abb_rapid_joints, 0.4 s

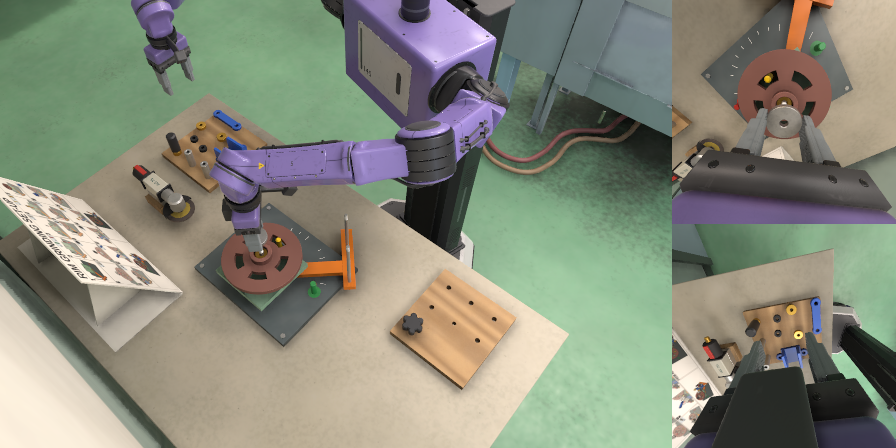R joints 135 60 45 97 79 101 -109, 510 -359 1021, 0 0 -100, -96 -26 0, 59. L joints 122 28 53 83 -32 -90 39, 565 157 1004, 0 0 -100, 49 87 -1, 46. Torso joints 742. Base. Camera 735 807 1965, -28 -50 -82, -84 54 -4
T_ROB_R: MoveAbsJ [134.6,60.2,45.4,96.8,78.9,100.9,-109.4], vmax, fine, tool0;
T_ROB_R: g_MoveTo 59.2;
T_ROB_L: MoveAbsJ [121.8,27.8,53.4,83.5,-32.2,-89.7,39.3], vmax, fine, tool0;
T_ROB_L: g_MoveTo 45.9;
Set_torso [741.7];
Set_base [0.0,0.0,0.0];

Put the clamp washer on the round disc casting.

T_ROB_L: MoveAbsJ [119.5,27.8,52.2,84.5,-35.4,-85.5,38.4], vmax, fine, tool0;
T_ROB_L: g_MoveTo 35.9;
